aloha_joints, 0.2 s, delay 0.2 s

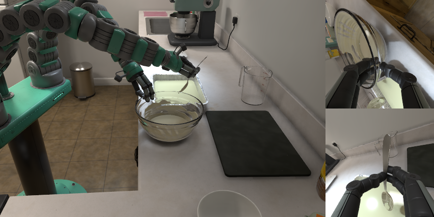R joints -10 14 3 18 73 11 20, 865 70 186, 63 65 -42, 54 -76 -36, 0, tips 0 6 135, 12 17 147, -12 17 147. L joints -20 8 -2 25 23 5 -32, 714 -68 97, 60 -29 -74, -59 47 -66, 1, tips 0 8 144, 12 -10 146, -12 -10 147. Camera 995 -954 597, -21 84 -51, 97 25 2
[-0.349, 0.143, -0.039, 0.436, 0.395, 0.085, -0.555, 0.00, 0.000, 0.008, 0.144, 0.012, -0.010, 0.146, -0.012, -0.010, 0.147, -0.183, 0.239, 0.049, 0.311, 1.278, 0.199, 0.350, 0.00, 0.000, 0.006, 0.135, 0.012, 0.017, 0.147, -0.012, 0.017, 0.147]

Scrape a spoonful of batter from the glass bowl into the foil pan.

[-0.354, 0.142, -0.031, 0.438, 0.390, 0.080, -0.564, 0.00, 0.000, -0.007, 0.138, 0.012, 0.019, 0.127, -0.012, 0.012, 0.136, -0.206, 0.238, 0.072, 0.317, 1.329, 0.200, 0.189, 0.00, 0.000, 0.012, 0.132, 0.012, 0.008, 0.143, -0.012, 0.003, 0.141]
